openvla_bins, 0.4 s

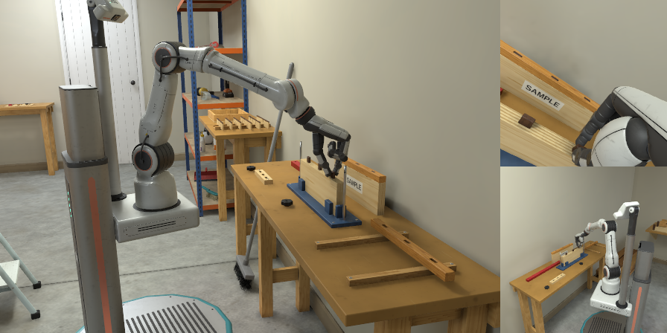R 263 12 1393, 9 97 24, 99 -12 10, 0, tips 20 54 177, 23 78 179, 9 64 89, -14 61 79, -31 59 72. Base. Camera 511, -2 -97 -25

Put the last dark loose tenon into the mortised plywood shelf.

128 121 126 128 128 128 0 127 119 130 127 138 131 128 128 128 128 128 128 128 128 128 128 128 128
